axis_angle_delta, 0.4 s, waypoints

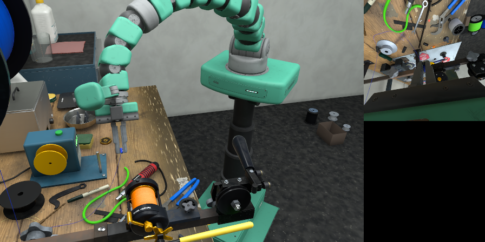R 763 -66 237, 38 38 -84, -70 72 1, 7. Camera 1239 422 736, -72 -45 -53, -53 85 0

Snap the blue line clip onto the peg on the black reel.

position: 4.4 8.2 7.2; rotation: 0.70 -0.71 0.00 29.1; gripper: 0.0
